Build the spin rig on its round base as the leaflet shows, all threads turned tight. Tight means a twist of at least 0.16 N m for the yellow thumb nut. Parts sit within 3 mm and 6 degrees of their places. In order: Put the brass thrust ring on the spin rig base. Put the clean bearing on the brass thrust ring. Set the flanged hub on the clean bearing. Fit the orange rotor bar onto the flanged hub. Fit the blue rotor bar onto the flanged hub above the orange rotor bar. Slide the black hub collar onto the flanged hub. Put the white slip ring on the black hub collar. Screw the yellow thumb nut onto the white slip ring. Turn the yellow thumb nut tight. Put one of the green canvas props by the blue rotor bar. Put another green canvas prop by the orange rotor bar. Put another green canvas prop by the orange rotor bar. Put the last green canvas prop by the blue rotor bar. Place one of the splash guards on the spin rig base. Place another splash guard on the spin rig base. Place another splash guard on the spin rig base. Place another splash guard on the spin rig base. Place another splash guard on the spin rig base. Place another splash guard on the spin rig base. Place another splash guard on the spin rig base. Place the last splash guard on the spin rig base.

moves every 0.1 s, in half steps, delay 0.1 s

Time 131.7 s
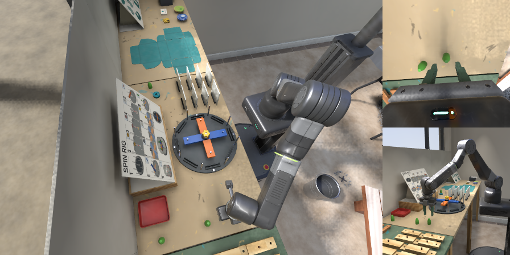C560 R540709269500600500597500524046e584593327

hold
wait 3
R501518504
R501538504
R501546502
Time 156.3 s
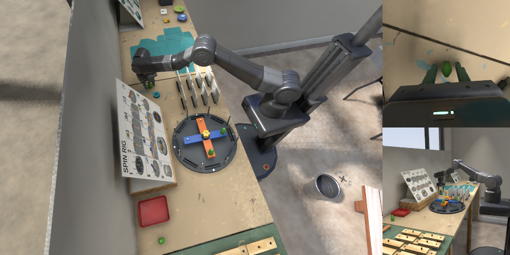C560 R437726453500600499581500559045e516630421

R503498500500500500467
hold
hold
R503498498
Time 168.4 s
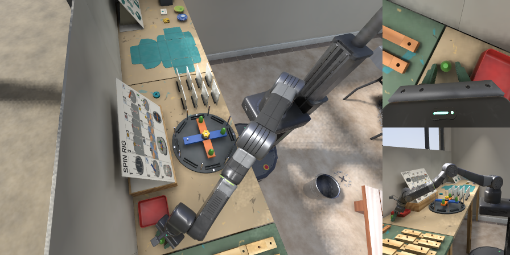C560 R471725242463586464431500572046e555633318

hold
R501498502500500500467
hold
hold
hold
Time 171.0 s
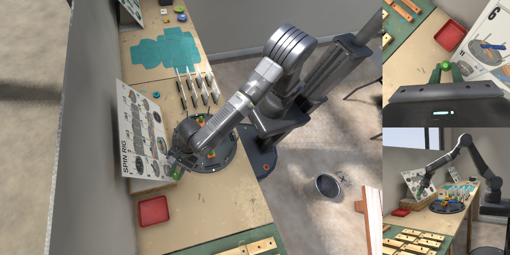C560 R487688307475585455413500548024e566577363

R528506607502486499500
R528508607502486499500
R528510607500484500500
R527514605500484500500
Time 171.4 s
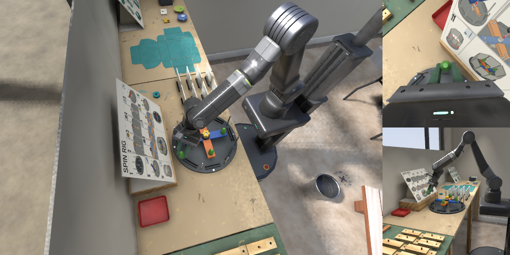C560 R493690331480585452408500538024e567572376

R526520601502486499500
R524526588502488499500
R520530570500490500500
R514530545
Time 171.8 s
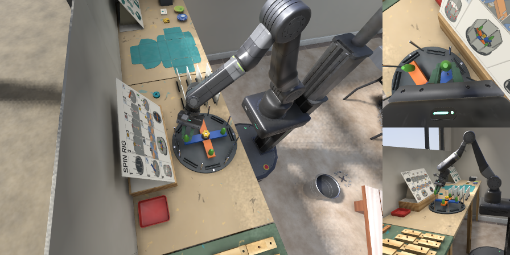C560 R498696350485585450404500529024e563571384

R508528524500498500500
R504516509
hold
hold
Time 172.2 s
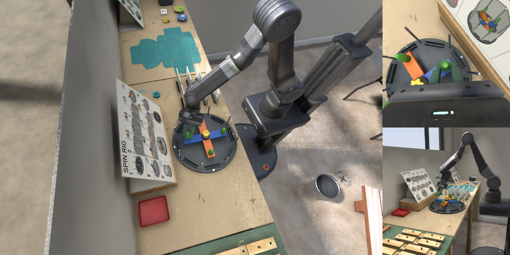C560 R498700353485585450404500528024e561573385

R503498500
hold
R502500499
R503500498
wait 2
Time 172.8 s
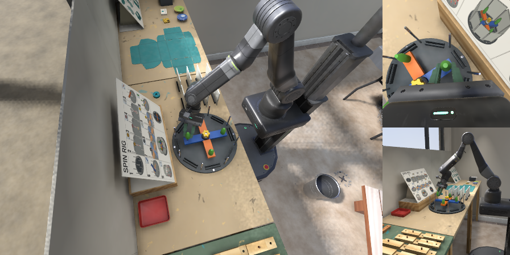C560 R499700353485585450404500528024e561573385

hold
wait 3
R500514500
R497528500
R497528500
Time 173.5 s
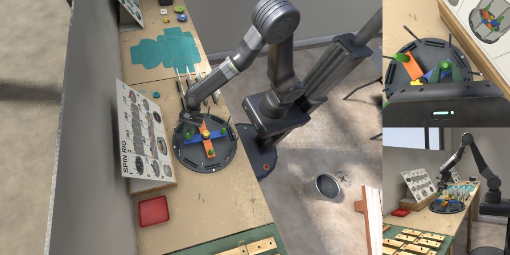C560 R498703353485585450404500528024e558575385

R501518502
R503512500
R503512500
R504510502
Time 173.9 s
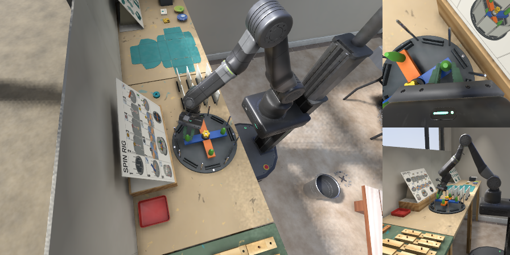C560 R498707353485585450404500528024e555577384

R504508502
R506506501
R503504500
hold
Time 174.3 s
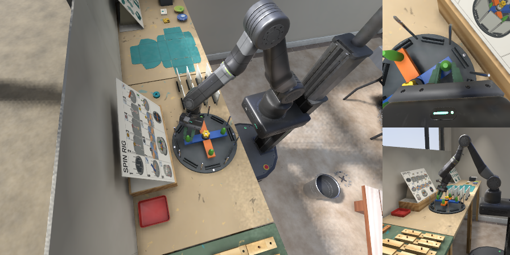C560 R498709353485585450404500529024e554577384

hold
R503500500500500500517
hold
hold
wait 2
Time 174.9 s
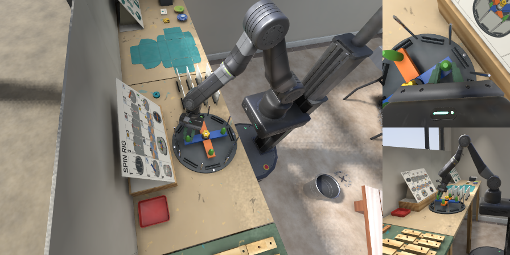C560 R499709353485585450404500528041e554577384

hold
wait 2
R501480502500500500490
R502460506502498499500
R500450530507492500500
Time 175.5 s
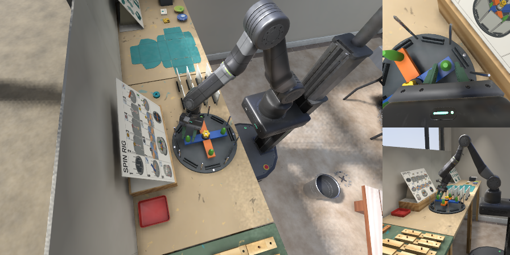C560 R498706353486586450404500528041e557575385

R497450560513486498500
R495458586519482496500
R494468602524478495500
R494476608526476495500
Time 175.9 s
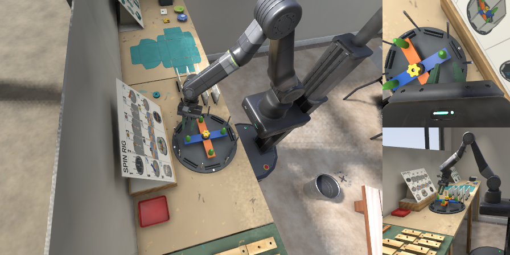C560 R497697368493591459401500517031e562571391

R493476610526476498500
R493476610527476500500
R493478610527474500500
R492482612527474500500
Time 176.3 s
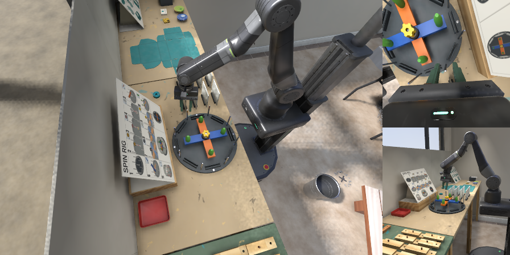C560 R495691392500597477400500498031e563570397

R492486609527476502500
R492494596522478503500
R495502579520482503500
R495514554514488502500
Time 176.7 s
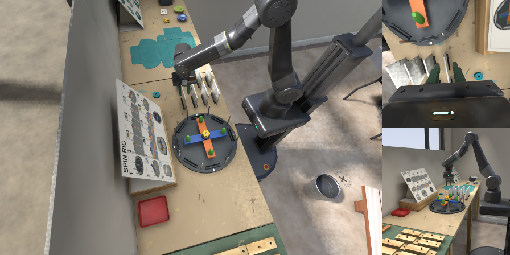C560 R493689415501600495402500481031e561571402

R499520528507494502500
R501512512504496502500
R502502503
hold
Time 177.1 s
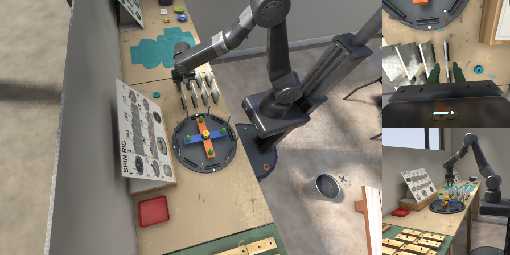C560 R492692421500600500403500476031e560572403

hold
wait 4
R503514500500502500500
R503530500
R500536500
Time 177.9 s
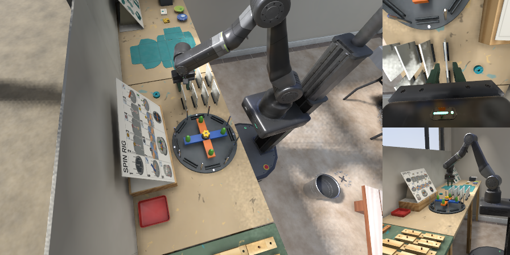C560 R492694421500600500403500477031e557574403

R502534499
R503534500
R503530500
R503522500
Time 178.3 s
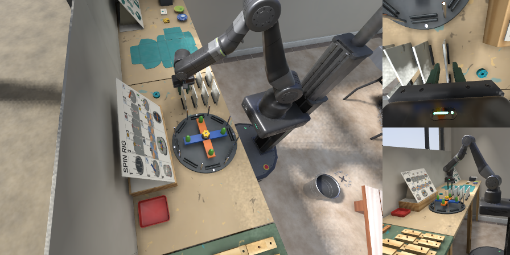C560 R492702421500600500403500477031e553577403

R503512498
R502506499
hold
hold
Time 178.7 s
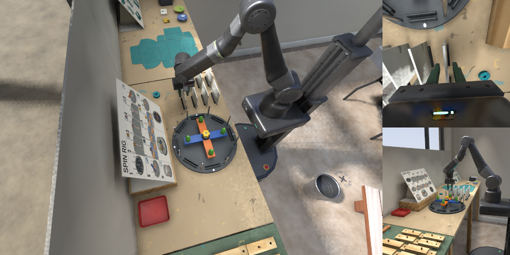C560 R492705421500600500403500477031e551578403

R503498500500500500468
hold
R502498499
hold
R503498498
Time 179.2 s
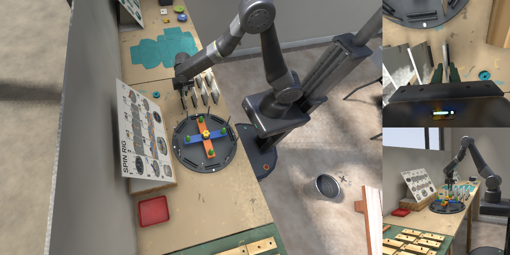C560 R492705421500600500403500477004e551578403

hold
hold
hold
R502480499
R502456499
